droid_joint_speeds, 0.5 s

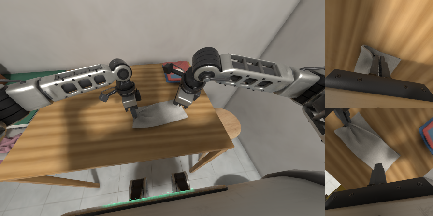R joints 70 45 -74 127 -115 85 13, 399 -109 109, 30 18 -94, 87 -45 19, 0. L joints 74 27 -86 93 83 -90 -13, 418 78 36, -14 -2 -99, 97 19 -14, 4. Torso joints 340. Base. Head -8 52. Camera 114 -11 446, 61 -9 -79, -14 -99 0

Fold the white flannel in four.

[-0.05, -0.09, -0.05, 0.10, -0.21, -0.04, 0.35, 1.00, -0.02, -0.03, 0.03, -0.14, 0.13, -0.05, -0.11, 0.97, 0.000, 0.000, 0.000, 0.000, 0.00, 0.00]
